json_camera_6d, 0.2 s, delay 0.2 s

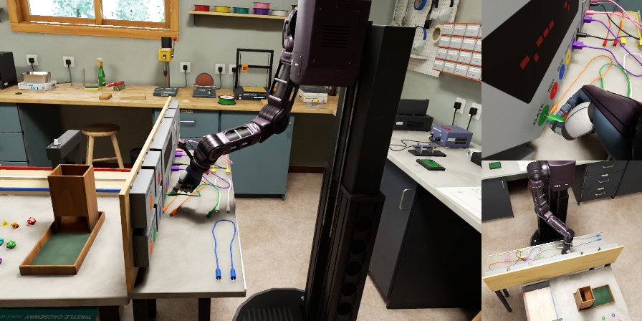R -214 104 1131, -59 79 -18, -12 14 98, 2, tips 16 28 104, 13 49 105, 5 37 55, -8 35 49, -18 34 45. Base. Camera 611, 6 -93 -38
{"arm": {"position": [-0.214, 0.104, 1.131], "rotation": [-0.800, -0.600, -0.012, -0.118, 0.138, 0.983], "gripper": 0.002, "thumb": [0.016, 0.028, 0.104], "index": [0.013, 0.049, 0.105], "middle": [0.005, 0.037, 0.055], "ring": [-0.008, 0.035, 0.049], "little": [-0.018, 0.034, 0.045]}, "base": [0.000, 0.000, 0.000]}

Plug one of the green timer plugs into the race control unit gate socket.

{"arm": {"position": [-0.214, 0.104, 1.131], "rotation": [-0.800, -0.600, -0.012, -0.118, 0.137, 0.984], "gripper": 0.000, "thumb": [0.017, 0.038, 0.101], "index": [0.015, 0.039, 0.102], "middle": [0.005, 0.038, 0.053], "ring": [-0.009, 0.036, 0.048], "little": [-0.018, 0.035, 0.044]}, "base": [0.000, 0.000, 0.000]}
